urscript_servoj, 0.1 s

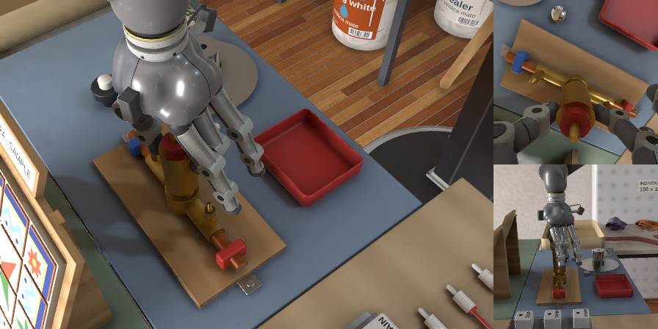R joints 18 43 15 77 -31 72 -134, 703 -95 965, 0 0 -100, -40 92 0, 37, tips 0 -31 175, 30 94 176, 0 29 177, -30 95 176. Torso joints 757. Camera 890 298 1515, -36 -47 -80, -80 60 0
servoj([0.3060, 0.7515, 0.2536, 1.3515, -0.5480, 1.2563, -2.3465])
rq_move(194)
set_thumb([0.000, -0.031, 0.175])
set_index([0.030, 0.094, 0.176])
set_middle([0.000, 0.029, 0.177])
set_ring([-0.030, 0.095, 0.176])
set_torso([0.757])

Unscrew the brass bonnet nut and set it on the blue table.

servoj([0.3053, 0.7186, 0.2547, 1.3245, -0.5605, 1.3267, -2.3766])
rq_move(219)
set_thumb([0.000, -0.007, 0.167])
set_index([0.030, 0.095, 0.176])
set_middle([0.000, -0.005, 0.163])
